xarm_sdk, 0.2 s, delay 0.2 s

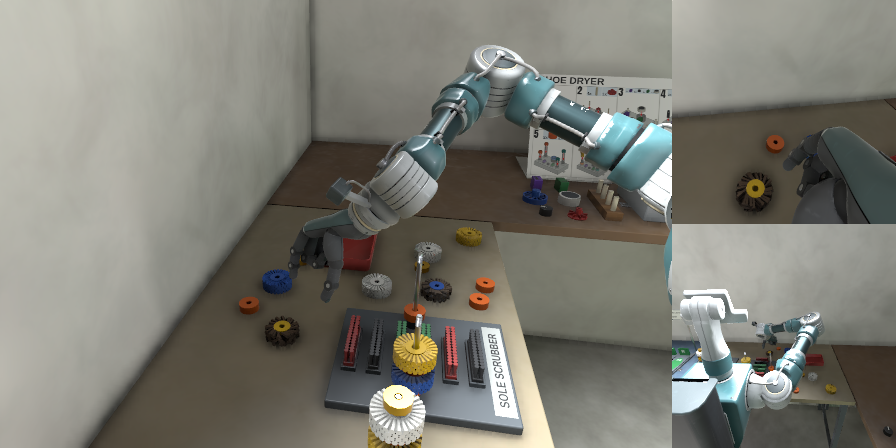R 624 -45 116, 24 28 -93, 76 -66 0, 44, tips 15 6 125, 15 87 126, 6 43 74, -10 41 66, -22 39 60. Base. Camera 501 574 538, 12 -88 -45, -99 -14 1
arm.set_servo_cartesian([623.6, -45.2, 115.9, 180.0, -21.6, 49.1])
arm.set_gripper_position(387)
arm.move_thumb(14.8, 6.5, 124.8)
arm.move_index(15.3, 87.2, 125.5)
arm.move_middle(6.0, 43.2, 74.3)
arm.move_ring(-10.0, 40.6, 66.4)
arm.move_little(-21.7, 39.3, 59.6)
base.move(0.0, 0.0, 0.0)

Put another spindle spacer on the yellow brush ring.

arm.set_servo_cartesian([674.9, -77.6, 100.1, 179.7, -21.7, 32.1])
arm.move_thumb(14.7, 6.8, 124.8)
arm.move_index(15.4, 87.5, 125.7)
arm.move_middle(6.0, 43.2, 74.4)
arm.move_ring(-10.0, 40.6, 66.5)
arm.move_little(-21.0, 39.3, 58.9)
